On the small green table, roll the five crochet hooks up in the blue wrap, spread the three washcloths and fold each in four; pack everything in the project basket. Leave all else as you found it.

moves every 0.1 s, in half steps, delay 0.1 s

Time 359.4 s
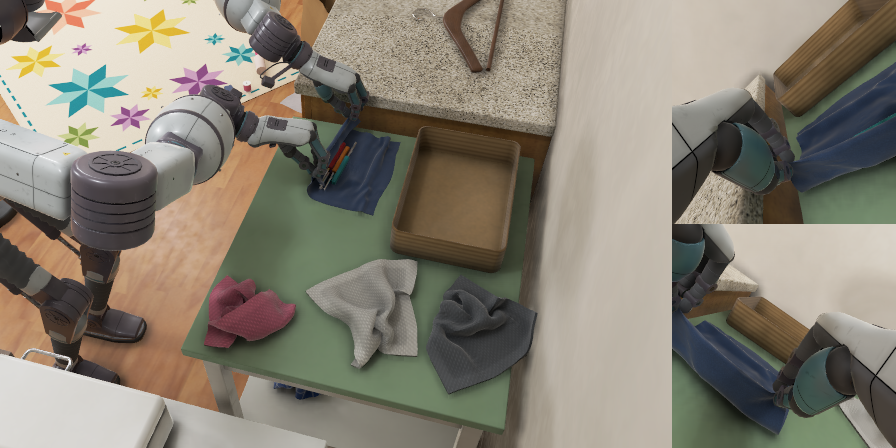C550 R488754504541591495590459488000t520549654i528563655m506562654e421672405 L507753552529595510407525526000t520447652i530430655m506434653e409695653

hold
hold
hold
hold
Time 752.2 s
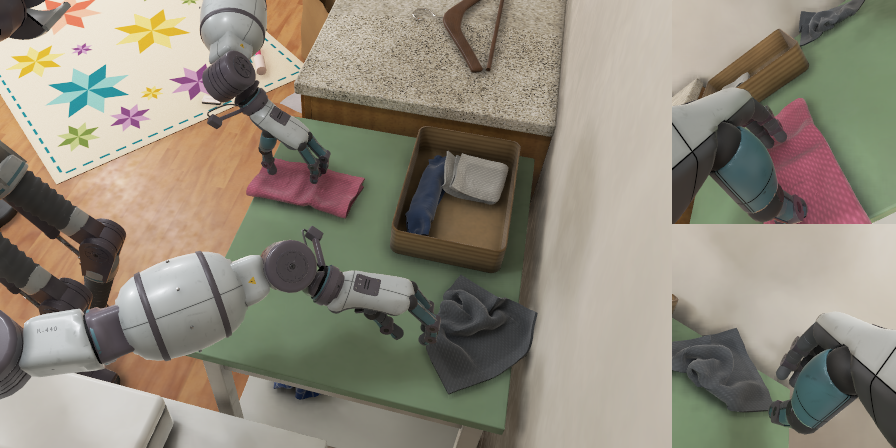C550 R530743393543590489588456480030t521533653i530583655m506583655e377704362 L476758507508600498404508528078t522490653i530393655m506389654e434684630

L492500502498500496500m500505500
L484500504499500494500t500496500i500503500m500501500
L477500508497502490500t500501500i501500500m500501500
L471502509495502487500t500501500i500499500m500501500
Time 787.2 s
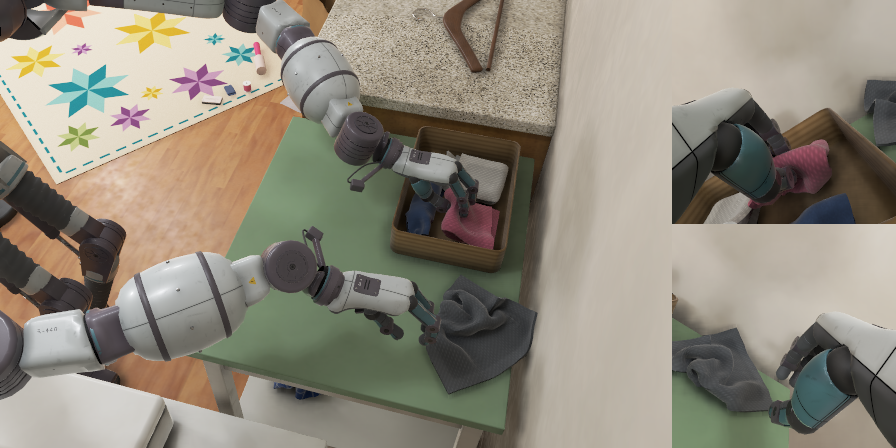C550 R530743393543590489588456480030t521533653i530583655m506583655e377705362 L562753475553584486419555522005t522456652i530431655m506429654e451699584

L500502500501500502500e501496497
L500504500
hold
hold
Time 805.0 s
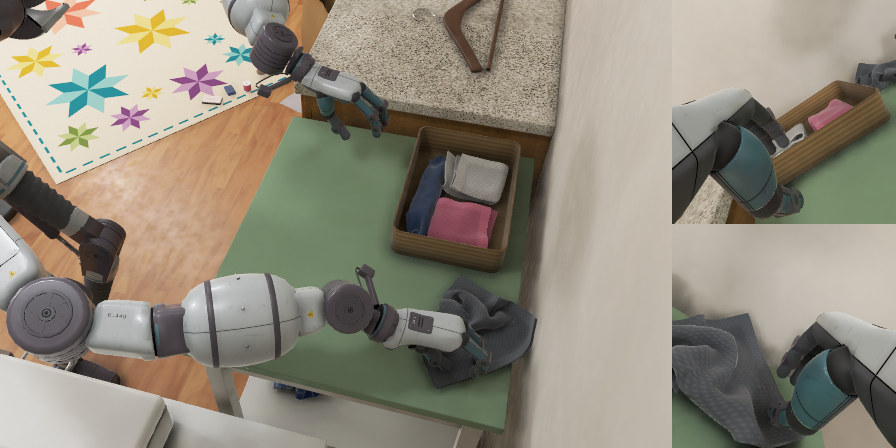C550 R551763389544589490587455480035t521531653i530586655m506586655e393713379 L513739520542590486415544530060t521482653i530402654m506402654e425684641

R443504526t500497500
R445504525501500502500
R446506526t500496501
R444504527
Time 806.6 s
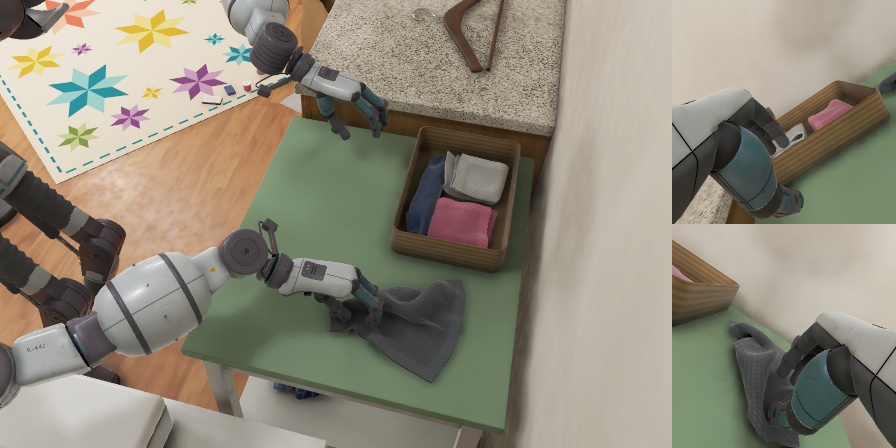C550 R508763417543590490587455480036t521530653i530586655m506586655e364726365 L513739520542590486415544530060t521482653i530402654m506402654e425684641

R460506548
R461506550
R462506552
R464506551t501496501
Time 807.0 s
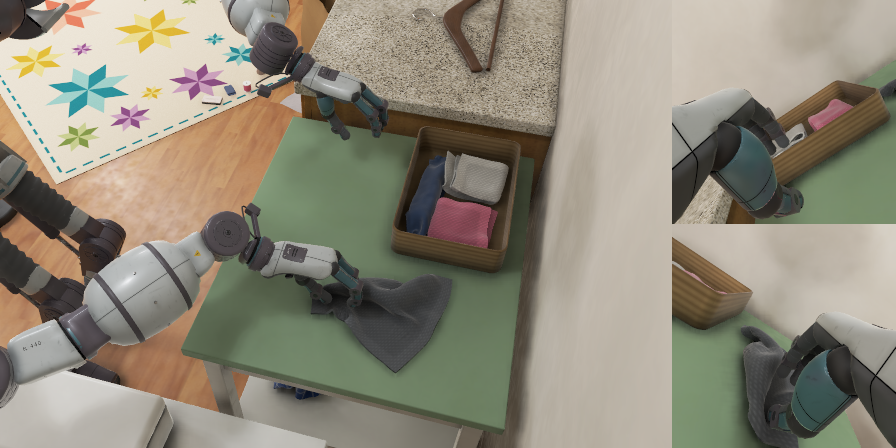C550 R499763426543589490587455480038t521528653i530586655m506586655e361730366 L513739520542590486415544530060t521482653i530402654m506402654e425684641

R465506550t501497501i500499500m500499500
R469506544t501503500i500497499m500498499
R476506536t501507499i500494499m500496499
R485506524t501507499
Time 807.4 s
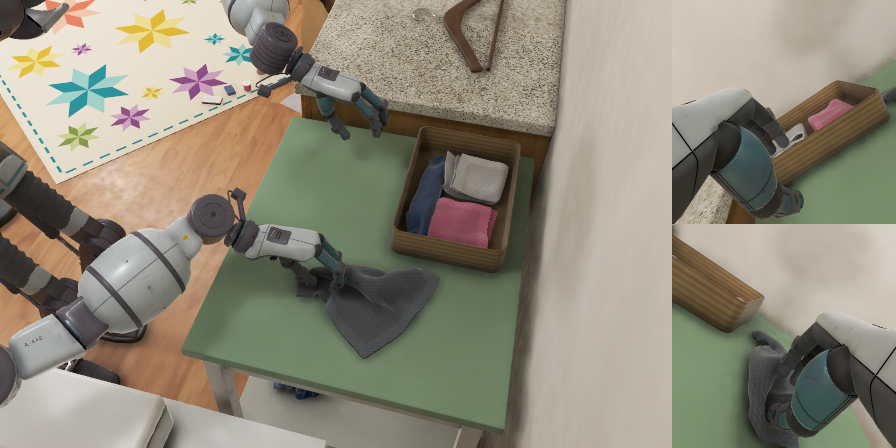C550 R492763436543590490587456480035t521530653i530585654m506586655e361734368 L513739520542590486415544529060t521482653i530402654m506402654e425684641

R491504516t500503500
Rm500499500
Rt500498500m500499500
R500500500t500498500
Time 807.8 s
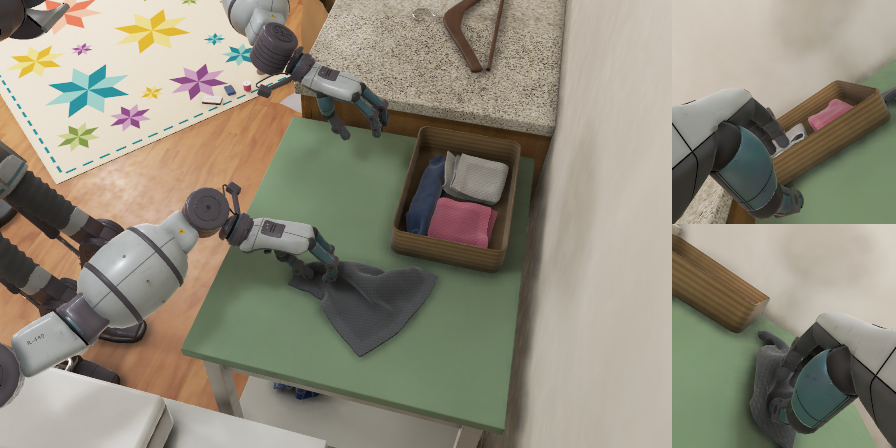C550 R489764440543590490587456480025t522536652i530580654m506582654e361735370 L513739520542590486415544529060t521482653i530402654m506402654e425684641

Rt500497501i500501501
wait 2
Rm500499501
hold
R500502500m500500501
Rt500498500i500502500m500502500
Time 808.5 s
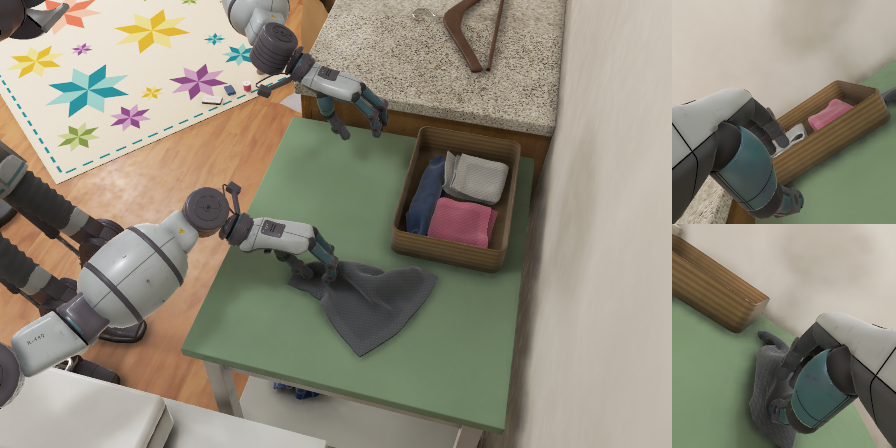C550 R489763440543590490587456480026t522535653i530581655m506581654e361735370 L513739520542590486415544529060t521482653i530402654m506402654e425684641

R497504504500502500500m500503500
R495504507t500497501i500502500
R490502515t500496501
R485502519t500495501
R479502525t500495501
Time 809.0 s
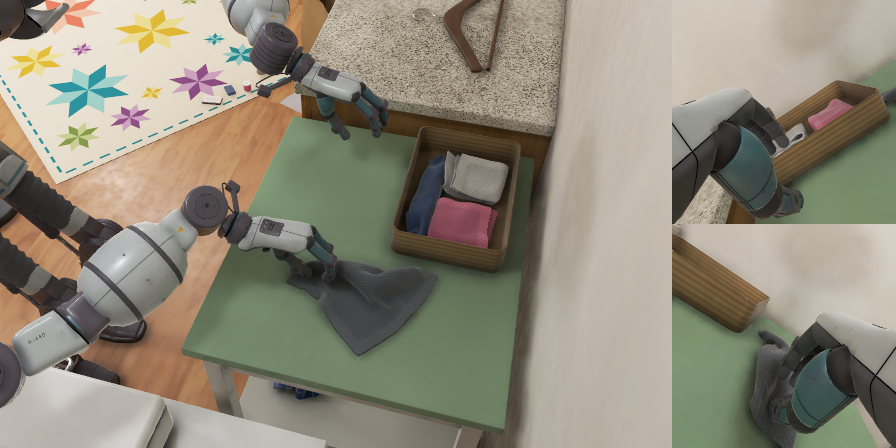C550 R488764441543590490587456479028t521535653i530583655m506584655e361736370 L513739520542590486415544530060t521482653i530402654m506402654e425684641

R475502529t500494501
R475504534
R477504533t500494501
R477504533t501494501
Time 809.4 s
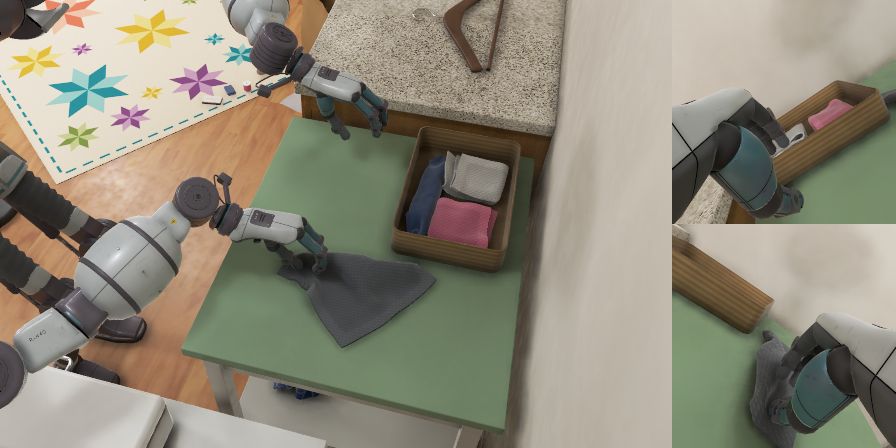C550 R483763447543590490587456479029t521534653i530584655m506584655e360739372 L513739520542590486415544530060t521482653i530402654m506402654e425684641

R477504533t501493501
R479502534
R479502534t501493501
R480504535t501493501
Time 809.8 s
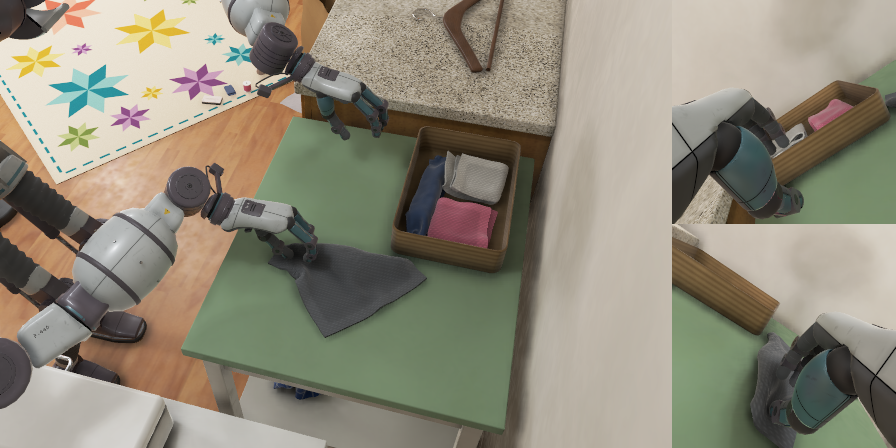C550 R479763454543590490587456479030t521533653i530584655m506584655e361742375 L513739520542590486415544530060t521482653i530402654m506402654e425684641

R482504534
R485504535t502494501
R486504537
R486504537
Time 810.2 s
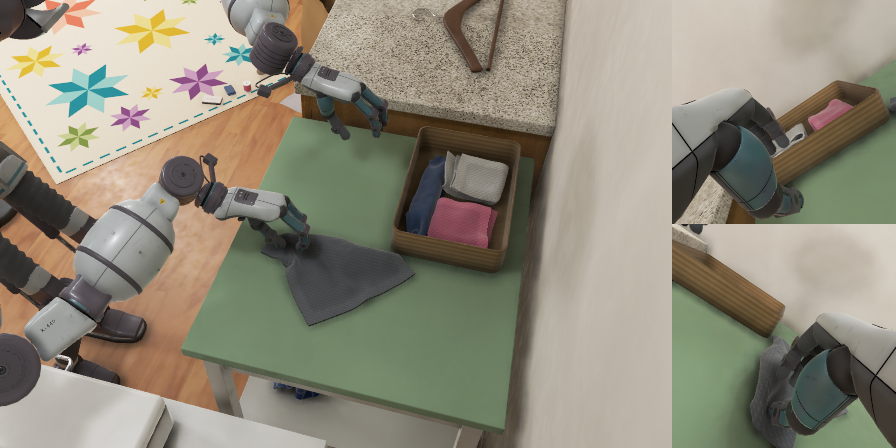C550 R475763461543590490587456479031t521532653i530584655m506584655e362746379 L513739520542590486415544530060t521482653i530402654m506402654e425684641

R487502539
R487502539
R489504540
R489504540
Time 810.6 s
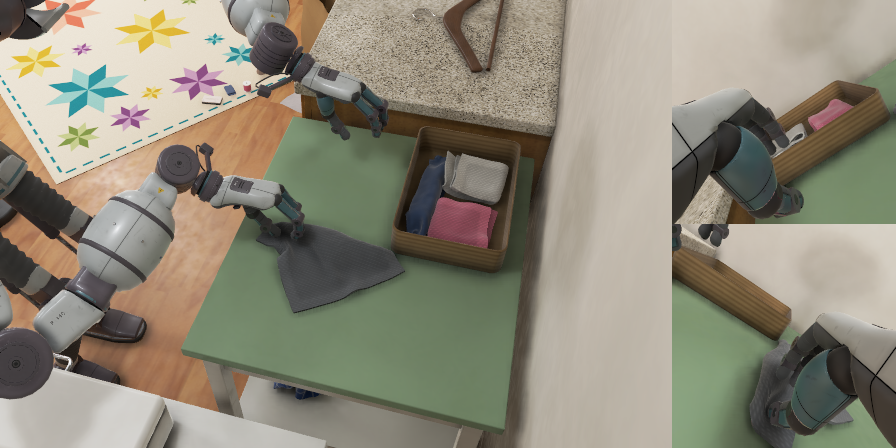C550 R472763468543590490587456479032t521531653i530584655m506584655e364749384 L513739520542590486415544529060t521482653i530402654m506402654e425684641

R489502540t501496501
R489502540
R492504536
R493504533t501497501
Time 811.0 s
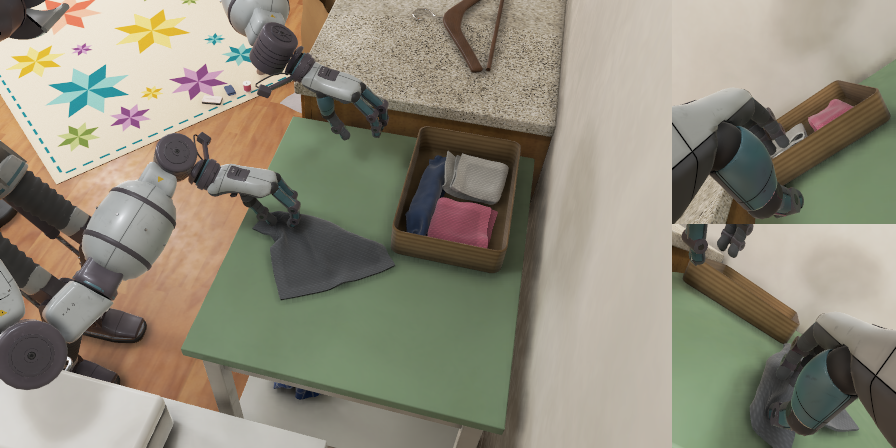C550 R470763475543590490587456479033t521531653i530584655m506584655e367753390 L513739520542590486415544529060t521482653i530402654m506402654e425684641

R495502525
R498502517t502497501
R500502509
hold
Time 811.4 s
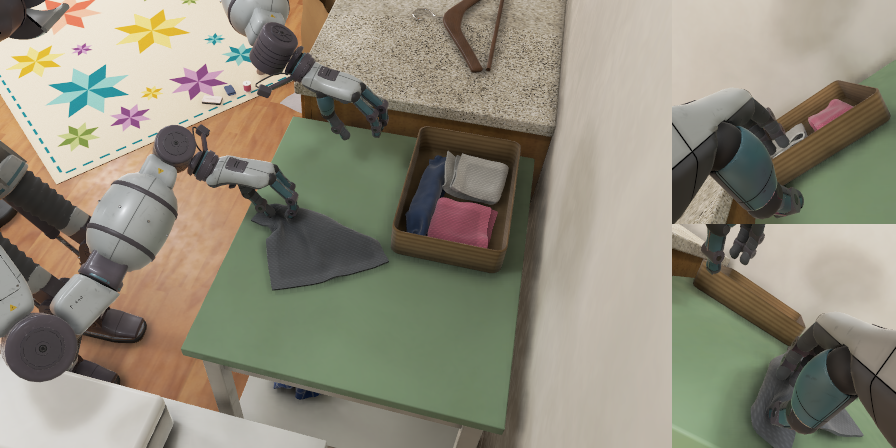C550 R469763482543590489587456479032t521531654i530584655m506584655e368755395 L513739520542590486415544529060t521482653i530402654m506402654e425684641

hold
hold
R499502503500502500500t501498500
R497502504501504502500
R498502508501510502500
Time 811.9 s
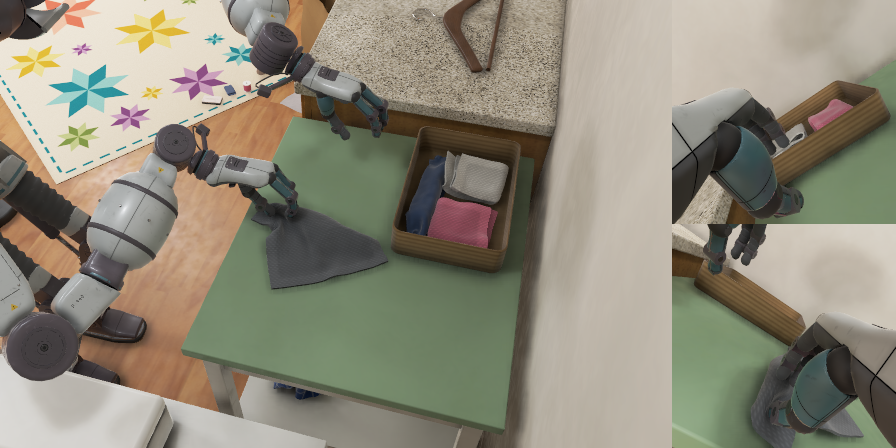C550 R468763482543590489587456479032t522532654i530584655m506584655e369755396 L513739520542590486415544530060t521482653i530402654m506402654e425684641

R495502512500518500500
R492502518499524498500 L500500500
R489502522500526500500
R490502524498528501500t500497500
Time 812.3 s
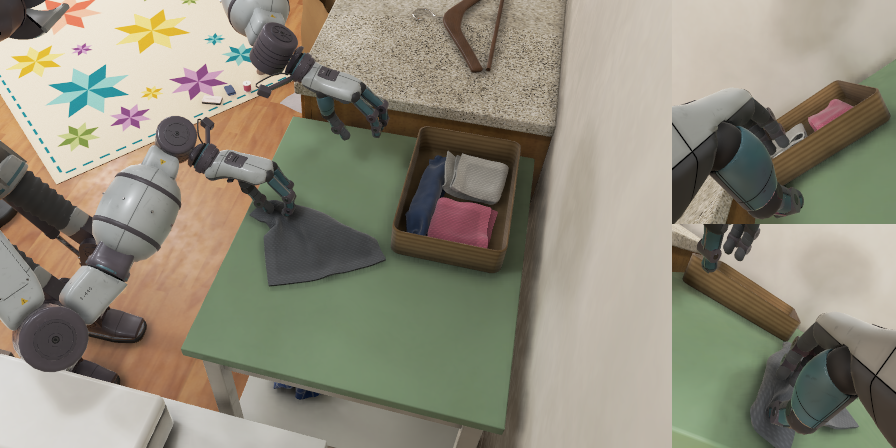C550 R467763484541590485584456468031t522532653i530584655m506584655e371759403 L513739519542590486415544530060t521482653i530402654m506402654e425684641

R491502525498530501500
R492502527498530501500
R492502527498528501500
R494502528499528498500
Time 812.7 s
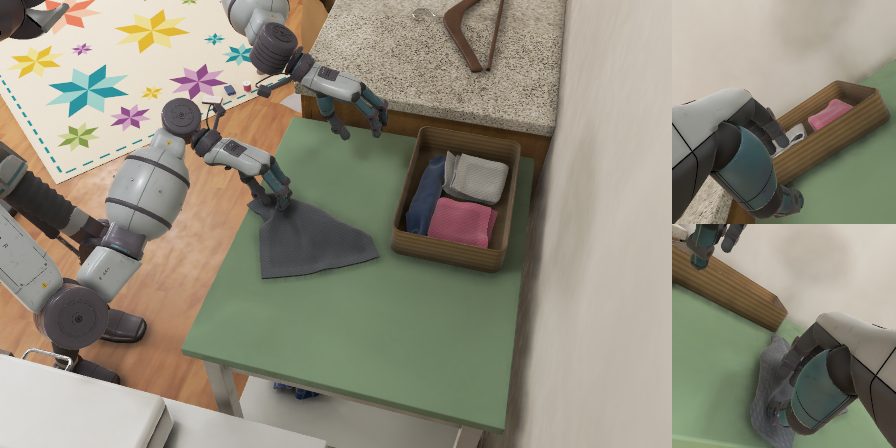C550 R465763489537590477576457452031t522532653i530584655m506584655e375764418 L513739519542590486415544530060t521482653i530402654m506402654e425684641

R496500527499530498500
R497502524498528501500
R497502520498524501500t500498501
R496502514498518501500
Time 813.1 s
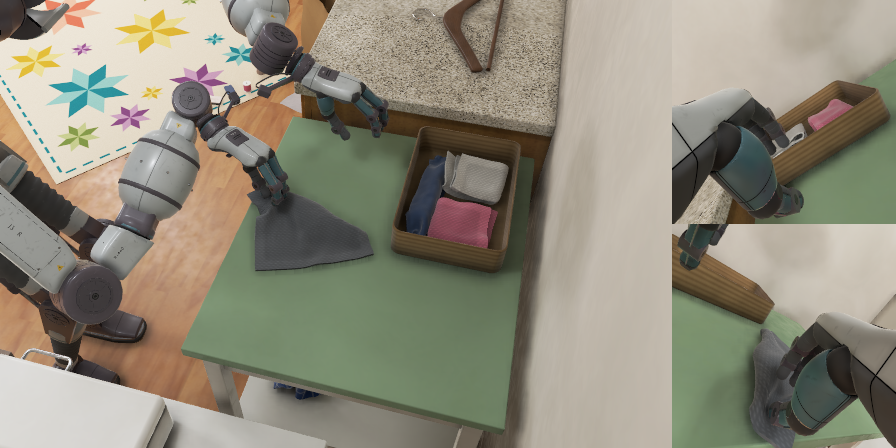C550 R464764494531590471565457437032t521531653i530584655m506584655e374770437 L513739519542590486415544530060t521482653i530402654m506402654e425684641

R498502508497512499500t500498501
hold
R501504502499502498500
hold
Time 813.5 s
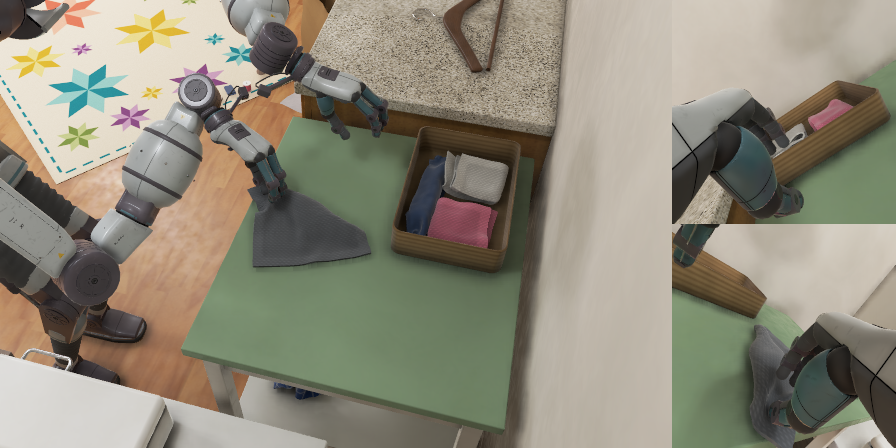C550 R463764496528590467559457432031t521532653i530584655m506584655e369775450 L513739520542590486415544529060t521482653i530402654m506402654e425684641

hold
R502498499e481510519 Lt501499500m500501500
R502494499e476512527
R500488500500498500500t501497500e481510524 L500498500t500499500
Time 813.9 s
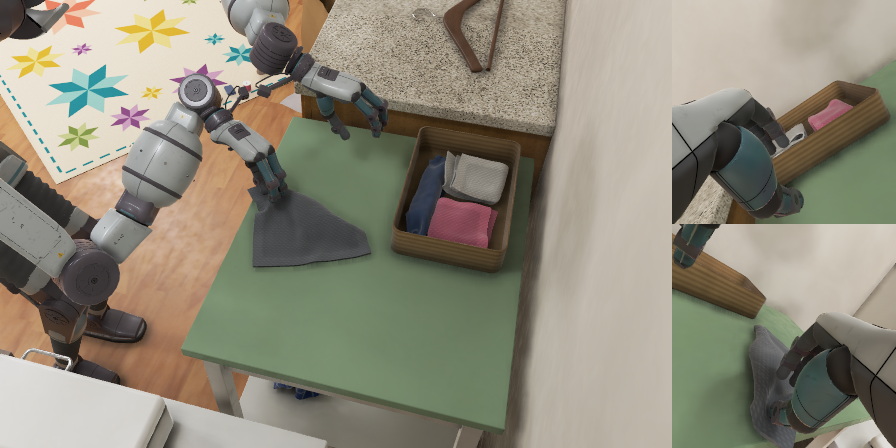C550 R463764496528590467559457432031t521533654i530584655m506584655e368775451 L513739520542590486415544529059t521482653i530402654m506402654e425683641

R499482498t501497500i500501500m500501500e491506516 L498498501
R498478496500496500500t500499500i500502500e498502508 L497498499
R497476495500496500500t500501500 L496498500
R495478496500494500500t500500499i500502500m500503500e496502500 L496498500
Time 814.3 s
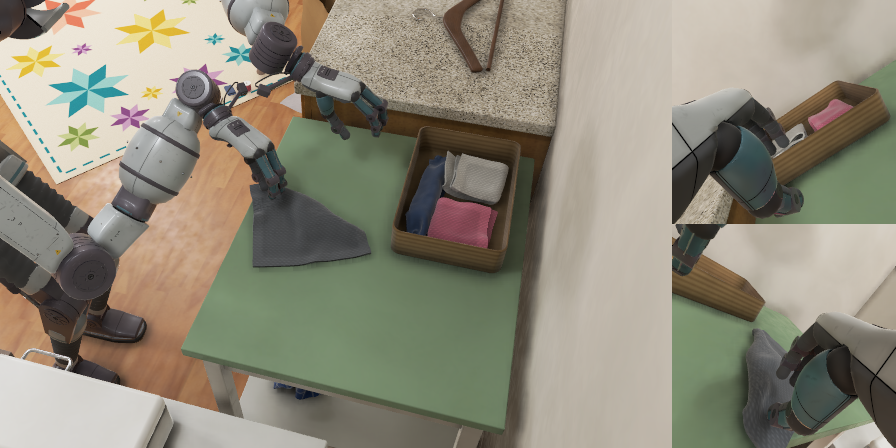C550 R463760495529590468560457433035t522529654i530585655m506585655e365777455 L513739520542590486415544529058t521481653i530402654m506403654e424683641

R496482493501492502500i500501500m500501500e488506502 L495500503
R493486488501488502500t500496500i500504500m500504500 L487502505500502500500
R490488481501484502500t500499500i500501500m500501500 L478502505
R486490474501482502500t500496500i500504500m500504500 L469504505
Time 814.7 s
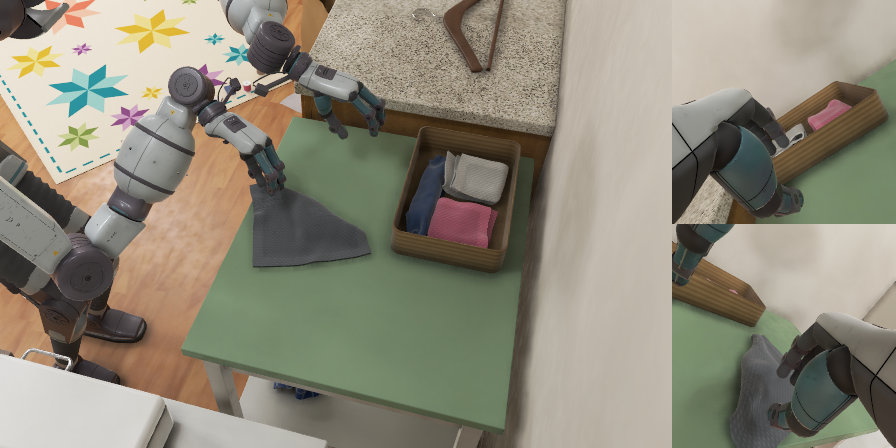C550 R462756494529591470565458436038t522529653i530587655m506587655e364777454 L511739520542590486415544530058t521481653i530402654m506403654e424683642

R486490469501480502500t500499500i500501500m500501500 L462506505
R485492463504476503500t500496500i500504500m500504500 L456508507
R484492461504474503500t500499500i500501500m500501500 L452508507e483498518
R483494459502474504500t500496500i500504500m500504500 L450508508e483496518
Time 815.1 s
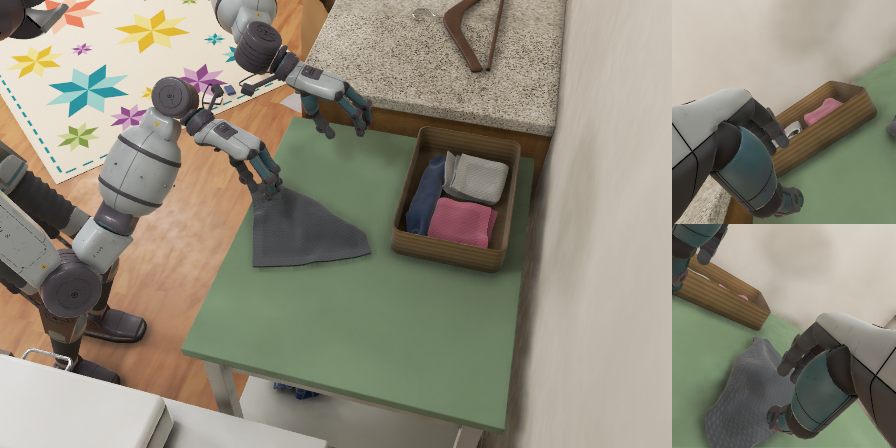C550 R459754488532592476575460447044t522526653i530590655m506590655e359779444 L503740521542590485416544530058t521481653i530402654m506403654e420684646

R486496460502474504500t500499500i500501500m500501500 L448508505
R486500457502474504500t500496500i500504500m500504500e467494425 L445512502
R486502457503474501500t500499500i500501500m500501500e463490422 L438516499499498503500
R485504456503476501500t500496500i500504500m500504499e459490420 L425522490
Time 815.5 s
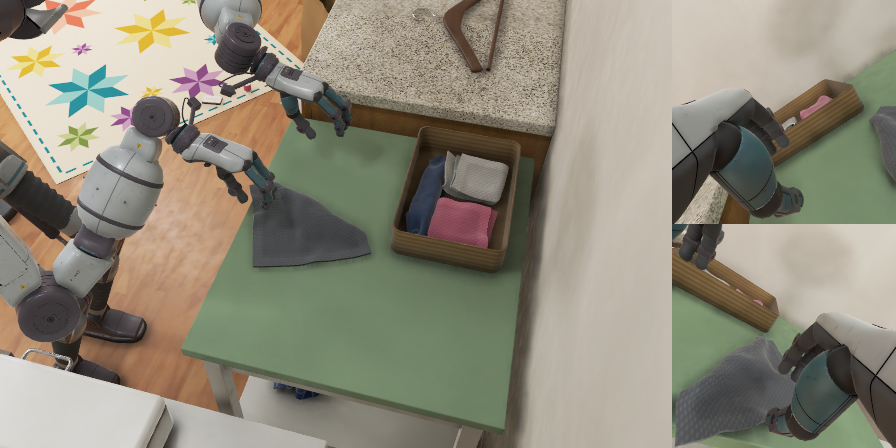C550 R456753480533593484585463462050t521523653i530593655m506593655e352779429 L492741522542590485416544530058t521481653i530402654m506403654e417685649

R485506451502478504500t500499500i500501500m500501499 L414526483500496500500
R486508448502478504500t500496500i500504500m500504500 L408530476
R486510448501480502500t500498500i500501500m500501500 L409532474501496502500e517532473
R486514453501482502500t500495500i500504500m500504500 L413534469501494502500e525538466
